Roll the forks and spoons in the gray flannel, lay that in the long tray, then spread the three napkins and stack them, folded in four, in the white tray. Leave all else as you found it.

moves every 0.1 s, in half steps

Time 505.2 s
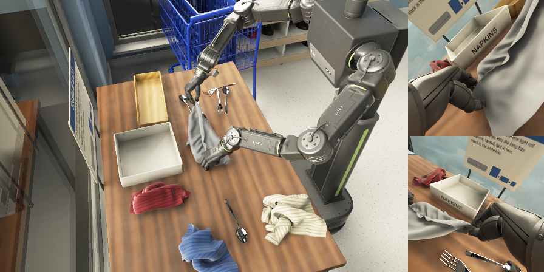C546 R483740528510594467406498467000t513534605i519544606m503538606r489538602l477540592e543679610 L500768466498600506599501511024t513479604i518442605m504442605r490443602l477440592e583696426

Lt500496500i500505500m500504500r500505500l500505500
Lt500496500i500505500m500504500r500505500l500505500
Lt500496500i500505500m500504500r500505500l500505500
Lt500496500i500505500m500504500r500506500l500506500
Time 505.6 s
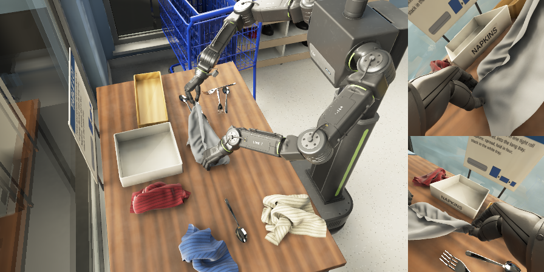C546 R483740528510594467406498467000t513534605i519544606m503538606r489538602l477540592e543679610 L500768466498600506599501511014t513474604i518448605m504447605r489449602l477446592e583696426

Lt500496500i500505500m500504500r500506500l500506500
Lt500496500i500505500m500504500r500506500l500506500
Lt500495500i500505500m500505500r500506500l500506500
Lt500495500i500506500m500505500r500506500l500506500
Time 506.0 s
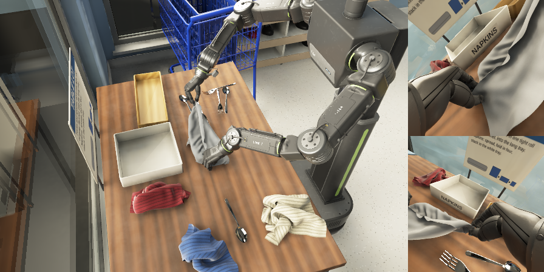C546 R483740528510594467406498467000t513534605i519544606m503538606r489538602l477540592e543679610 L500768466498600506599501511004t513470605i518454606m504453605r489456603l476454592e583696426

Lt500495500i500506499m500505500r500505500l501506500
Lt500495500i500506498m500505500l501505500
Lt500494500i500506498m500505500
Lt500492499m500505499
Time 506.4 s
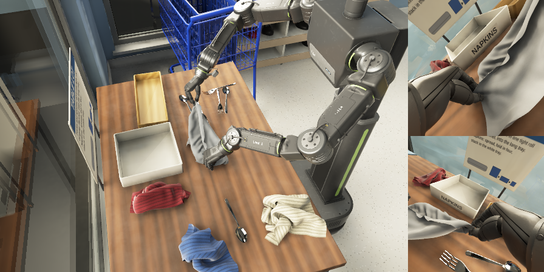C546 R483740528510594467406498467000t513534605i519544606m503538606r489538602l477540592e543679610 L500768466498600506599501511000t512468606i518457606m504458606r489461603l477460592e583696426

Lt501486495i499506498m500503498
Lt503474488i498513494m500507496
Lt505464480i497519490m501509494
Li498520490
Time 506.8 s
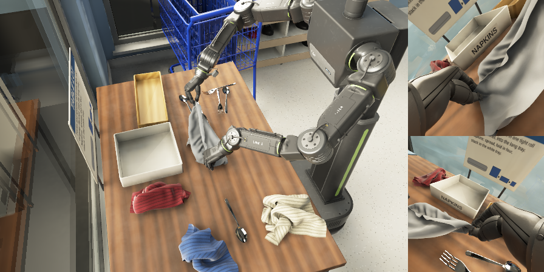C546 R483740528510594467406498467000t513534605i519544606m503538606r489538602l477540592e543679610 L500767466498600506599501511000t511465605i516456606m502459605r489461603l477460592e583696426

hold
hold
Lm502508496
hold
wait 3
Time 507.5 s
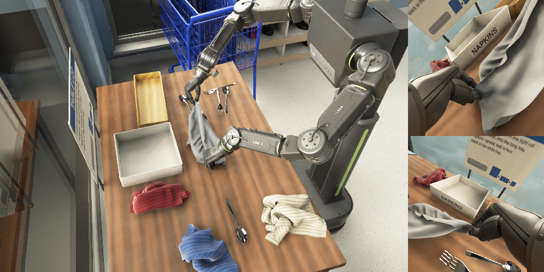C546 R483740528510594467406498467000t513534605i519544606m503538606r489538602l477540592e543679610 L500768466498600506599501511000t511463605i518456606m502460605r489461603l477460592e583696426

hold
R505498497 L504492499
R506496496 L506484500
R509494490 L509470499
R513492487 L513458498
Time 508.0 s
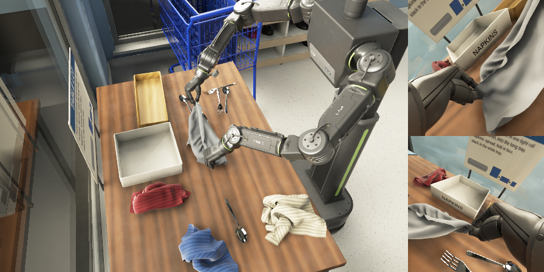C546 R484739528510594467406498467000t513534605i519544606m503538606r489538602l477540592e543679610 L501765466498600506599501511000t511463604i518456606m502460605r489461603l477460592e584696425

R516490482 L518444497
R520488479 L520432498
R523486476499498502500 L524424497501500503500e512464464
R525484475 L527416501502502507500
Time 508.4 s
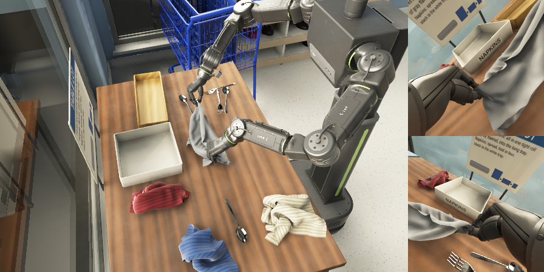C546 R487737524510594467406498467000t513534605i519544606m503538606r489538602l477540592e543680610 L504754466497600507599502511000t511462604i519456606m502460605r489461603l477460592e586692420

R530482474499498504500 L530408504503504511500
R532480475498498506500 L535400507503508516500
R536476474497496509500 L536392512504508520500
R536476474495496509500 L540388513503510522500
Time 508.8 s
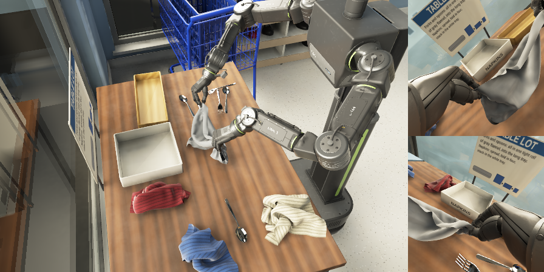C546 R491734520507594466406494465000t513534605i519544606m503538606r489538602l477540592e543680610 L509737467487599509599512508000t511462604i519455606m502459605r489461603l477460592e591686413

R538474473495496509500 L540388513505510525500e536462461
R538476473495496509500 L540386513505510525500
R539476471497496509500 L540386513505510525500
R539476471495496509500 L542386514505510525500
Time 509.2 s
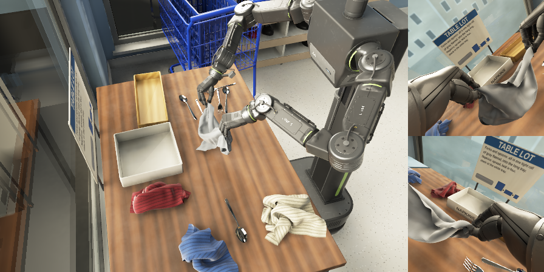C546 R497730515503593464408489464000t513534605i519544606m503538606r489538602l477540592e544681610 L515718469474596512597526503000t512461604i519455606m502459605r489461603l477460592e597680406

R538476473495496509500e498504493 L540386513505510525500
R540476473495496509500e498504493 L540388513505510525500
R540476473497496509500e498504493 L540388513505512525500
R540476473497496509500e497508489 L541388516504512527500
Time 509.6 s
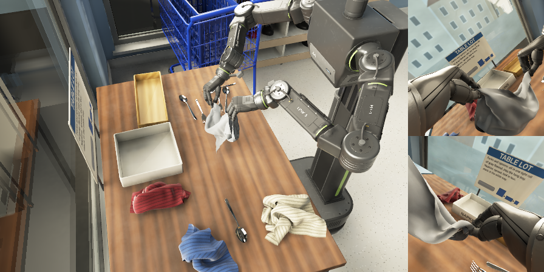C546 R503726510498592462409483462000t513534605i519544606m503538606r489538602l477540592e544682609 L521700471462591516592539498000t511461604i519455606m501459605r489461603l477460592e603674402

R538476473497496509500e497508489 L539386515504510527500m503509495
R538476473495496509500e497510489 L539388515505510525500
R536476474495496509500e497508489 L536396512503510522500
R530480478495496509500 L532410511504508520500
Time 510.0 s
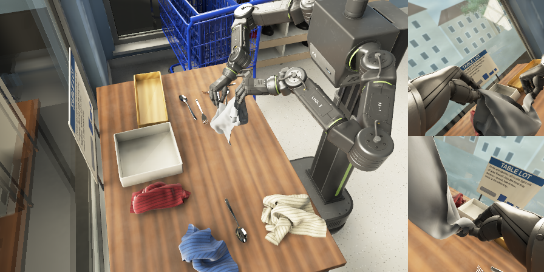C546 R509722505494591460411477461000t513534605i519544606m503538606r489538602l477540592e544684608 L527681473450584520585552494000t511461604i519455606m501458606r489461603l477460592e607668399

R524484485 L527430509503506516500
R518490489 L518452508503504511500
R510494495499500502500 L511472506
hold
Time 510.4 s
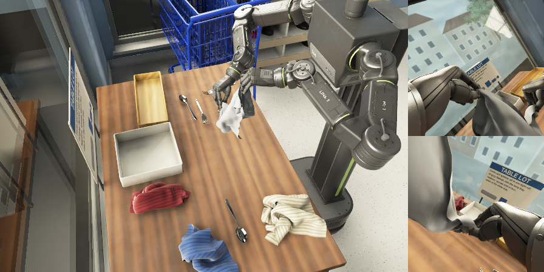C546 R512721503493591459412475460000t513534605i519544606m503538606r489538602l477540592e543685607 L530673474446581522582557493000t511461604i519455606m501458606r489461603l477460592e610665398

hold
hold
hold
hold
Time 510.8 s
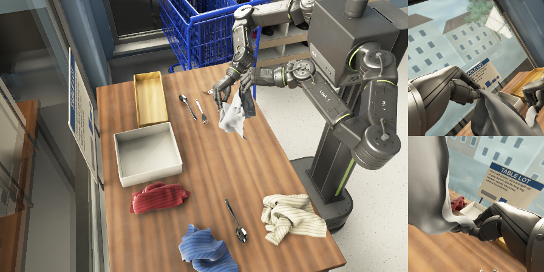C546 R512721503492591459412475460000t513534605i519544606m503538606r489538602l477540592e543685607 L530673474446581523582557493000t511461604i519455606m501458606r489461603l477460592e610665398

R504498501
hold
hold
hold
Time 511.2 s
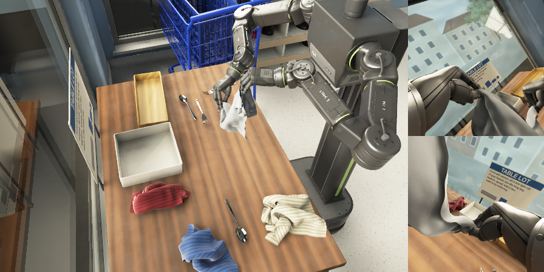C546 R512721503492591459412475460000t513534605i519544606m503538606r489538602l477540592e543685607 L530673474446581523582557493000t511461604i519455606m501458606r489461603l477460592e610665398

hold
hold
Rt503525487i498486494m501497497r499506501l498506501
Rt500498498i499511501m500517501r498521503l496520503
Rt499473501i500525501m500536502r499533501l499533500
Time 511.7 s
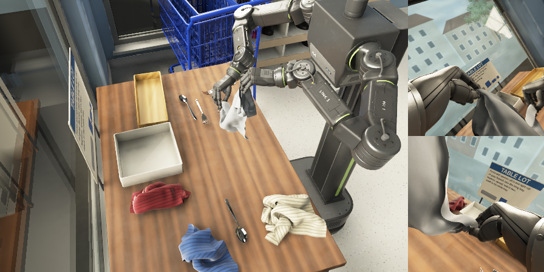C546 R512721503492591459412475460000t514535604i517547607m504542606r488546604l474547594e543685607 L530673474446581523582557493000t511460604i519455606m501458606r489461603l477460592e610665398

Rt499466500i500532499m500530500r501527499l503527498
Ri500523498r502514498l504517496
Rt500487499i500510498m500508498r502509498l502508498 Lt506471483
Rm500505499l500506498
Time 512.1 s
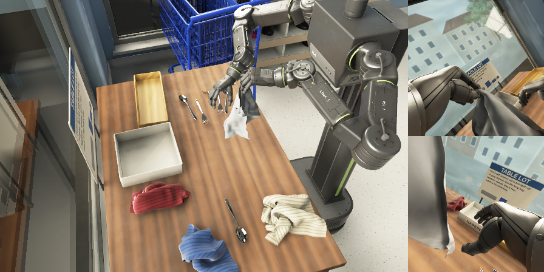C546 R512721503492591459412475460059t513503604i518576605m503574606r490574603l477575592e543685607 L530673474446581523582557493000t511460604i519455606m501458606r489461603l477460592e610665398

Rr500504499
hold
hold
hold
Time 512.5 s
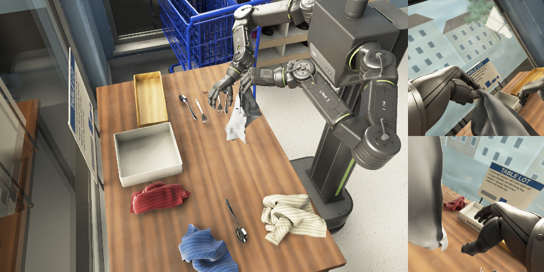C546 R512721503492591459412475460061t513503605i518576605m503576605r489576602l477577591e543685607 L530673474446581523582557493000t511460604i519455606m501458606r489461603l477460592e610665398

R501498503
R501498511497498501500
R501498521495494503500
R501500540489490503500
